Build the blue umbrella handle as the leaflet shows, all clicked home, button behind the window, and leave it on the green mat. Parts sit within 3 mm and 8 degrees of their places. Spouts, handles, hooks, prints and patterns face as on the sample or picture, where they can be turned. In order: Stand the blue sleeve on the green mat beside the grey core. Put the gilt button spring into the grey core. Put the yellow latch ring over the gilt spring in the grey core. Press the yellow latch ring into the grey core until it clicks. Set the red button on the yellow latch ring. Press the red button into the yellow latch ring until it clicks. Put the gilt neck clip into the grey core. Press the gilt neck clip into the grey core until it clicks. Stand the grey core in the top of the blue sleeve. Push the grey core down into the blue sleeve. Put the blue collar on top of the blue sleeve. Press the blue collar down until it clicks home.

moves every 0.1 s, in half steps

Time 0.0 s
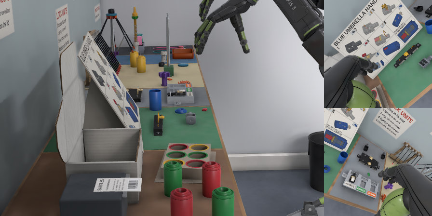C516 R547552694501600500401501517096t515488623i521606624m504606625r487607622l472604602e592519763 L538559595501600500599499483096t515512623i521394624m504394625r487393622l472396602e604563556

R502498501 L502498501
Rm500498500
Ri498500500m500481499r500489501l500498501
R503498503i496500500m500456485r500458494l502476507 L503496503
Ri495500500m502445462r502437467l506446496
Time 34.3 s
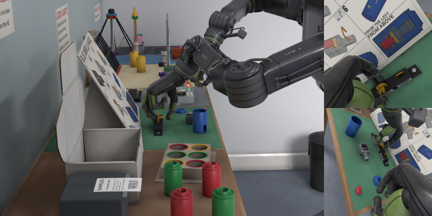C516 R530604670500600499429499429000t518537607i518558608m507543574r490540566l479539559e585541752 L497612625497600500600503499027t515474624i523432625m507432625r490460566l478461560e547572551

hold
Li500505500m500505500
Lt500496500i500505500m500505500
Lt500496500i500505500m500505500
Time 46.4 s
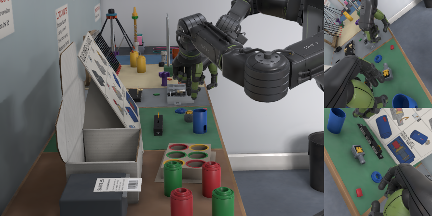C516 R530607669501600499412500453012t518527607i517567607m507543574r490540566l479539559e582543751 L521592615500600500511500401023t515472625i524435626m506434625r490460566l479461559e554563528

R503512493500536500500e467502479 L505442401501474498500
R501512492500536500500 L505444403500472500500
R501512492500536500500 L505444403498472499500
R503512493500536500500 L503446407498474499500
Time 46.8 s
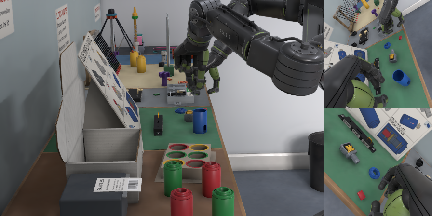C516 R531610667501600499402501479012t518528606i517567607m507543574r490540566l479539559e574544746 L522580594500600500531500405023t515472625i524435626m506434625r490460566l479461559e567555513

R503510493499536502500 L504454422500478500500
R501512492500534500500 L504466444500484500500
R501512492500534500500 L503480471
R502512494500536500500
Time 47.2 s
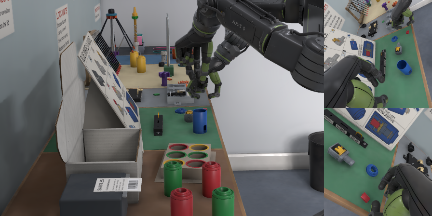C516 R531613665500600499400500506012t518528606i517567607m507543574r490540566l479539559e566547740 L522574583500600501541501409023t515472625i524435626m506434625r490460566l479461559e575552506

R502512494500536500500
R503514493501534498500e463512462
R503514493501526498500e470508467
R504512491500516500500 L503498499
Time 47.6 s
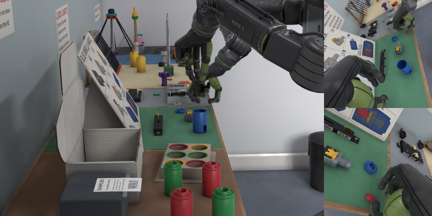C516 R531617663501600500404501528012t518528606i517567607m507543574r490540566l479539559e559550732 L522574583500600500540500409023t515472625i524435626m506434625r490460566l479461559e574552506

R502506494
R501500498500502500500
hold
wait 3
R501498503 L503498503
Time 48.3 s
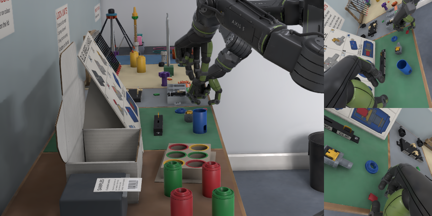C516 R531617663501600499405501530012t518528606i517567607m507543574r490540566l479539559e558551730 L522574583500600500540500409023t515472625i524435626m506434625r490460566l479461559e575552506

hold
R501500503
L501498503
hold
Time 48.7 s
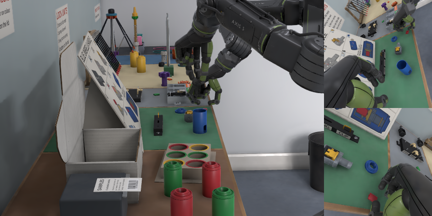C516 R531617663501600499404501530012t518528606i517567607m507543574r490540566l479539559e558551731 L522574584500600500540500409023t515472625i524435626m506434625r490460566l479461559e574552506

hold
R502508501
R504518500500502500500
R503520499
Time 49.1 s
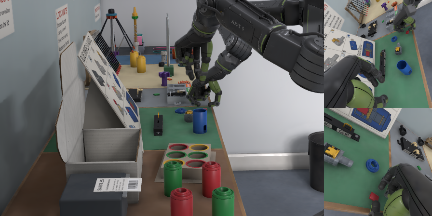C516 R531619663501600499405501530012t518528606i517567607m507543574r490540566l479539559e558552730 L522574584500600500540500409023t515472625i524435626m506434625r490460566l479461559e574552506

R502518501
hold
R502502501
hold
Ri500500501
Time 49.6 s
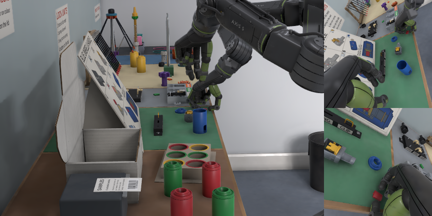C516 R531622663501600499405501530012t518528606i517566607m507543574r490540566l479539559e558554730 L522574584500600500540500409023t515472625i524435626m506434625r490460566l479461559e574552506

Rt500505500i501496501
hold
Ri500495500
Rt500502500i500495500
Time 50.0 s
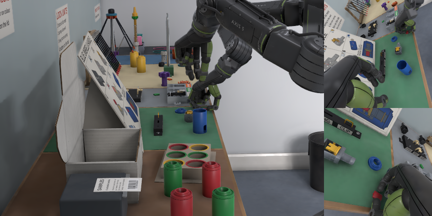C516 R531622663501600499405501531006t518532606i518562607m507543574r490540566l479539559e558554730 L522574584500600500540500409023t515472625i524435626m506434625r490460566l479461559e574552506

Ri500495500
Rt500501500i501495500
Rt500502500i501495500
Rt500503500i501495500
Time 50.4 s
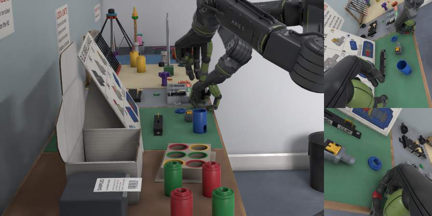C516 R531622663501600499405501531002t518533607i519558608m507543574r490540566l479539559e558554730 L522574584500600500540500409023t515472625i524435626m506434625r490460566l479461559e574552506

Rt500501499i500499499
R502502501500500500500t500503498i500497498m500500497r500500497l500500498
R502502501
Rt501504498i501496498m500500497r500500497l501500497
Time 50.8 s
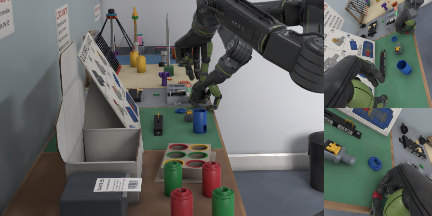C516 R531622663501600499405501531002t518533606i518558607m507544571r490540564l479539558e558554730 L522574584500600500540500409023t515472625i524435626m506434625r490460566l479461559e574552506

Rm500500497r500500497
Rm500500497r500500497l501501498
Ri500496499m500500497r500500497l500500498
R502498501
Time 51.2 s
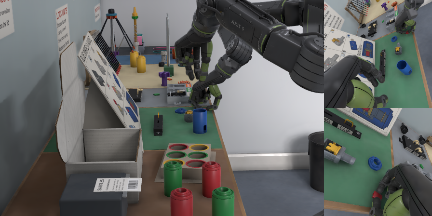C516 R531622663501600499405501531002t518533606i518558608m507544568r490540560l479539555e558554730 L522574584500600500540500409023t515472625i524435626m506434625r490460566l479461559e574552506

R502492501m500500497r500501498l500500498
R502482501
R502468501
R500458500t500504498m500501499r500501499l500501499
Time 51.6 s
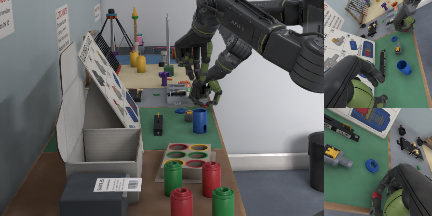C516 R531617663501600499405501531002t518534606i518558608m507544565r490541559l479540553e558552730 L522574584500600500540500409023t515472625i524435626m506434625r490460566l479461559e574552506

R494448487500496500500
R484444468500492500500
R470462439500488500500i501496497r499501499l500501499
R458484413500482500500
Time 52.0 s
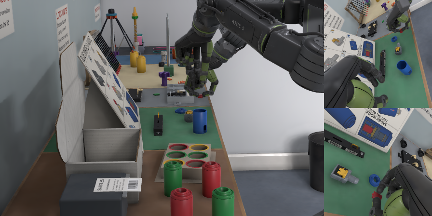C516 R526608653501600499403501523003t518534606i518558608m507545565r490542558l478541552e554546725 L522574584500600500540500409023t515472625i524435626m506434625r490460566l479461559e574552506

R453496405500480500500
R455500410499482502500
R472514438499488502500 L504498501
R486524469499492502500
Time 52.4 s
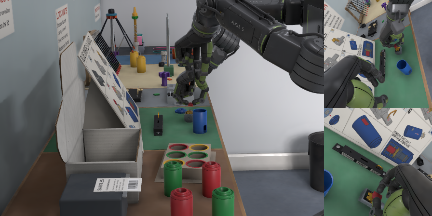C516 R518610636501600500401501512003t518534606i519558608m507545565r490542557l478541552e546547710 L522574583500600500540500409023t515472625i524435626m506434625r490460566l479461559e574552506

R495518490
R500506500
hold
hold
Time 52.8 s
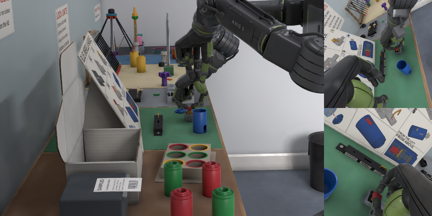C516 R517612635501600500401501511003t518534606i519558608m507545565r490542557l478541552e545549709 L522574584500600500540500408023t515472625i524435626m506434625r490460566l479461559e574552506

R500504500
R500510500500502500500
R500510500
R501508503
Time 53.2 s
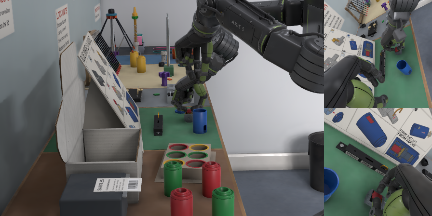C516 R517614635501600500401501512003t518534606i519558608m507545565r490542557l478541552e545550708 L522574584500600500540500409023t515472625i524435626m506434625r490460566l479461559e574552506

R501504503
hold
hold
Rt500503499i501497499
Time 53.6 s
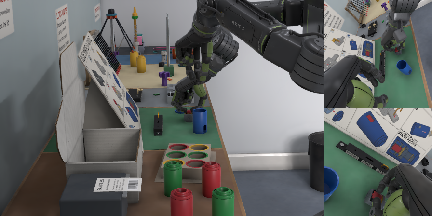C516 R517615635501600500401501512003t518534606i519558608m507545565r490542557l478541552e545550708 L522574584500600500540500409023t515472625i524435626m506434625r490460566l479461559e574552506

Rt500501500i500499500
Rt500499500i500501500
Rt500496501i499504500
Rt500496500
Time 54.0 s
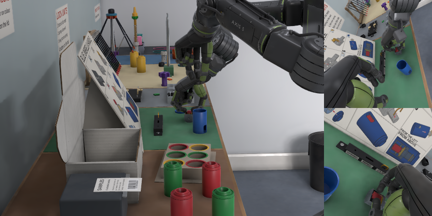C516 R517615635501600500401501512006t518531607i518560608m507545565r490542557l478541552e545550708 L522574584500600500540500409023t515472625i524435626m506434625r490460566l479461559e574552506

Rt500498500i499504500m500500502r500499502l500499501
Ri500502500
R502490501m500499505r500499504l500500502
R504482501m500499505r500499504l500500502
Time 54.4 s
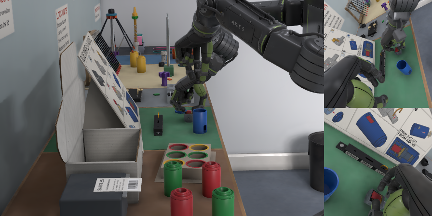C516 R517614635501600500401501512008t518530607i518563608m507544568r490541561l478541554e545550708 L522574584500600500540500409023t515472625i524435626m506434625r490460566l479461559e574552506

R504484501m500500505r500499504l501498503
Rm500500504r500500504l501498504
Rr500500502
Rm500500502r500500502
Rt499505500i500495500l500500502
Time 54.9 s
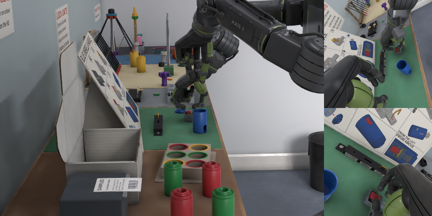C516 R517612635501600500401501512008t518530607i518563608m507544573r490540565l479539558e545549708 L522574584500600500540500409023t515472625i524435626m506434625r490460566l479461559e574552506

hold
Ri500495500
Rt500502500i501495500
Ri500495500
